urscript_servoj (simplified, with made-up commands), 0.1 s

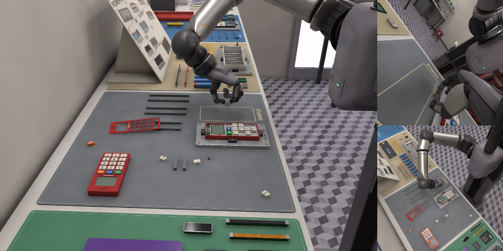R joints 115 33 51 100 143 89 44, 361 -94 43, -10 7 -99, -100 -2 10, 4, tips 15 27 91, 15 50 92, 5 37 56, -8 35 50. Torso joints 725. Base. Camera 417 764 473, 5 -86 -50, -100 -6 -1
servoj([2.0024, 0.5812, 0.8927, 1.7474, 2.5034, 1.5548, 0.7754])
rq_move(244)
set_thumb([0.015, 0.027, 0.091])
set_index([0.015, 0.050, 0.092])
set_middle([0.005, 0.037, 0.056])
set_ring([-0.008, 0.035, 0.050])
set_torso([0.725])
set_base([0.000, 0.000, 0.0000])

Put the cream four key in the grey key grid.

servoj([1.9689, 0.3990, 0.9588, 1.7304, 2.4061, 1.6776, 0.5597])
rq_move(255)
set_thumb([0.015, 0.030, 0.090])
set_index([0.015, 0.048, 0.091])
set_middle([0.005, 0.037, 0.057])
